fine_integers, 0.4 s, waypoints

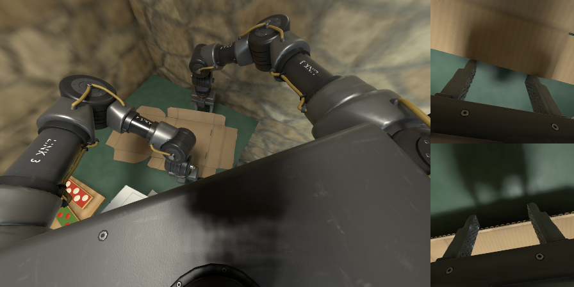R 599 -125 56, 5 4 -100, -52 -85 -6, 70. L 283 55 24, 2 6 -100, -47 -88 -6, 70. Base. Head -19 65. Camera 107 -20 677, 41 -14 -90, -33 -95 0
59947,-12483,5605,-29786,8295,-523,7007,28347,5482,2430,-29860,7454,-54,7036,0,0,0,-3328,11267

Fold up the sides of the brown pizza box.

56560,-10272,5612,-30330,8049,37,6997,28713,5608,1482,-30362,7972,-78,7036,4,0,-1,-3328,11267
